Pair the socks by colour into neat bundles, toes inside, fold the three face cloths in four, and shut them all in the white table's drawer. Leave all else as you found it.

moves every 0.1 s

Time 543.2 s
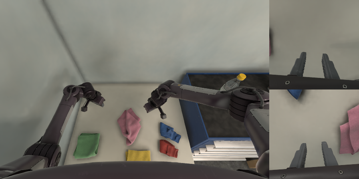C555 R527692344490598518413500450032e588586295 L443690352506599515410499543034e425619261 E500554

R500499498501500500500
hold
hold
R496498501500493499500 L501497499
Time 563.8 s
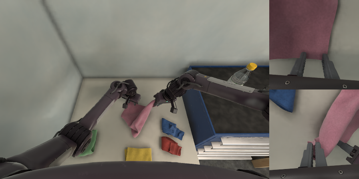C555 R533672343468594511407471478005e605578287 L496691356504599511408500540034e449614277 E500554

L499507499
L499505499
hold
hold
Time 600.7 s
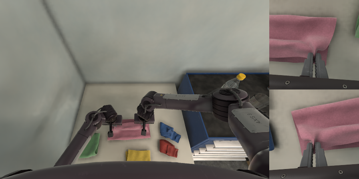C555 R514698323500600509400500500005e576590298 L469699321500600509400500500005e432625238 E500554

R501513514 L500513513
R500507508 L500507508
R500502502
L501499499
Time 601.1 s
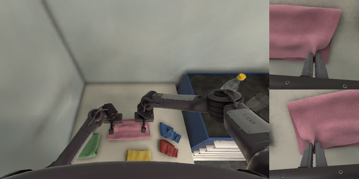C555 R514702327500600509400500500005e573591297 L469702324500600509400501500005e432625241 E500554

hold
hold
hold
hold
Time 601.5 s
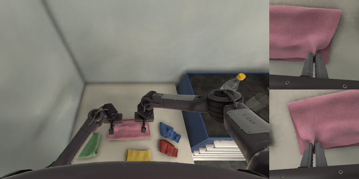C555 R515702327500600509400500500005e573592298 L469702325500600509400500500005e432625242 E500554

R500502503500499500500 L500502503
R500505508500498500500 L500505507500499500500
R500506509500498500500 L500506509
R500506509500498500500 L500507509500499500500
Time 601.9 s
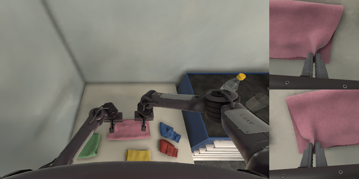C555 R515704330500600509400500498005e571592298 L469704327500600509400501499005e433625245 E500554

R499507509 L500507508
R500507508499499500500 L500507508500499500500
R501508507 L499507507499499500500
R501507507499500500500 L499507507
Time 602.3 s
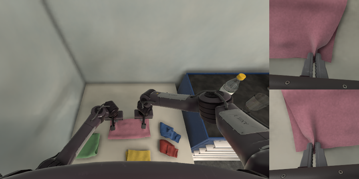C555 R514708334500600508400500496005e566593298 L469708331500600508400501498005e434624250 E500554

R500504504 L500504504
hold
hold
hold
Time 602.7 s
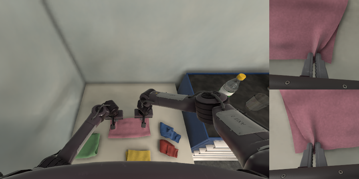C555 R514709335500600507400500497005e564594297 L469709332500600508400501498005e435624251 E500554

R501500499 L500500499
R501502499 L500502499
R500502499 L500503499
R500501499
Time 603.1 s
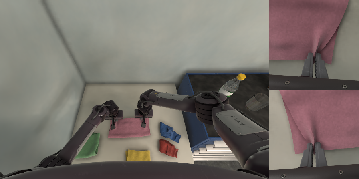C555 R514710335500600507400500497005e564594297 L469710333500600508400501498005e435624252 E500554

L500500499
hold
R501500499500500500507 L500501499500500500507
hold
R502500499500500500510 L498500499500500500511
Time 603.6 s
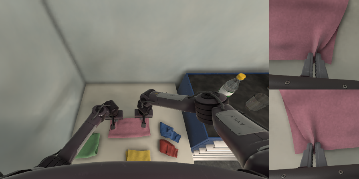C555 R514710335500600507400500497010e564594298 L469710333500600508400501498005e435624252 E500554

R503500499
R503500499500500500505 L498501499500500500509
R504500499 L498500498
R503500499500500500504 L497500498500500500504
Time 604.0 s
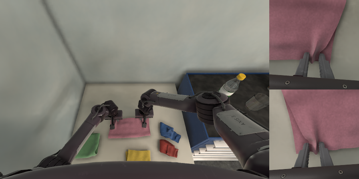C555 R515710335499600507400500497020e565594297 L468710333501600507400501498020e435624251 E500554

R503501499 L497501499
R503501499500500500504 L498501499500500500504
R504500499 L497500499
R503500499500500500503 L497500499500500500503
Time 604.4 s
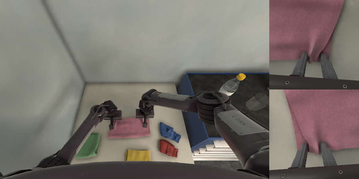C555 R516710335499600507400499497028e566594297 L467710333501600507400501498029e434624251 E500554

R504501499 L497500499
R503500499501500499504 L497500499500500501504
R504500499 L497501499
R503501499 L498500499
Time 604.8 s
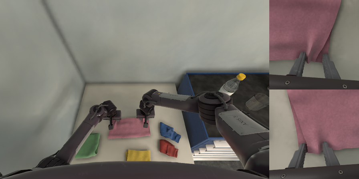C555 R517710336500600508400500497036e567594297 L466710333501600507400501498036e434624251 E500554

hold
hold
R502501499 L498501499
hold
hold
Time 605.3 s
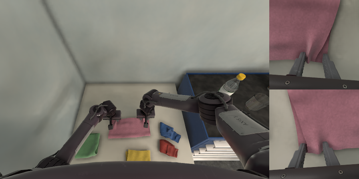C555 R517710336499600508400500497036e567594297 L466710333501600507400501498036e434624251 E500554

R502495499499500499500 L500496499
R502491500499500499490 L501492499500500501490
R498492500500500499490 L505492500500500501490
R494495499500500499490 L510495500500500501478
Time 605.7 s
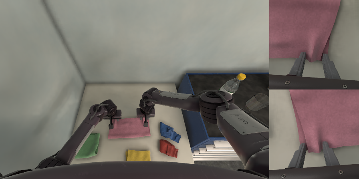C555 R517708335500600507400501497036e567593297 L467708332500600507400500498035e434624250 E500554

R495500499 L508500499500500500500
R498505499500500500487 L503505499
R499505498
L500501499
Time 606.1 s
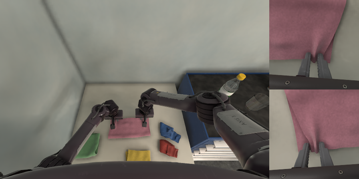C555 R516709336501600506400501497020e565594297 L468709333500600507400500498014e435624252 E500554

R500500499500499500497
hold
hold
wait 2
R501501499 L500501499
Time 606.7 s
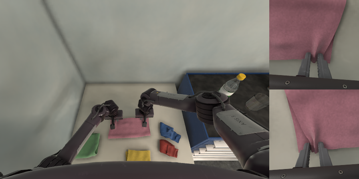C555 R516709336501600506400501496018e565594297 L468709332500600507400500498014e435624251 E500554

R501501499500501500503 L500502499
hold
L500499499
L500500499
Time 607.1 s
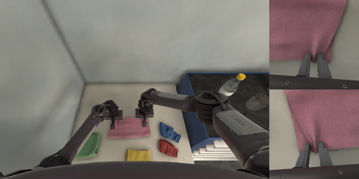C555 R516710336501600506400501497020e564594297 L468709333500600507400500498014e435624252 E500554

R501500498501500500506 L500501499500500500505
L499500499
R502500499500499500503 L498500499500500500509
L497500499
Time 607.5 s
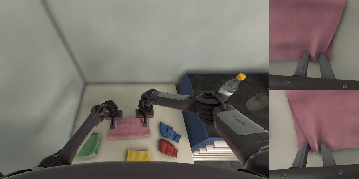C555 R516710336501600507400501496027e565594297 L468710333500600507400500498023e435624252 E500554

R503499499500500500503 L497500499500500500505
R503500499 L497500499
R502501500500500500504 L497500499500500500505
R502501499 L497500499
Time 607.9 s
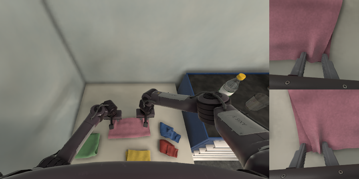C555 R517710336500600506400501496034e565594297 L466710333500600507400500498032e434624251 E500554

R502501499500500500503 L497501499500500500505
R503501499 L497501499
R502500499 L498500499500500501497
hold
